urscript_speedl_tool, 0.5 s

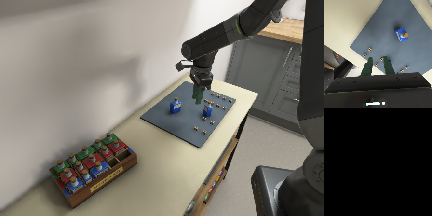R 161 493 713, -1 100 -1, -21 1 98, 30. Base. Camera 638, 2 61 79, 100 -4 0

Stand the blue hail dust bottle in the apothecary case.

speedl(in_tool([-0.145, 0.078, 0.037, -0.01, -0.01, -0.26]), a=5)
rq_move(187)
set_base([0.000, 0.000, 0.000])
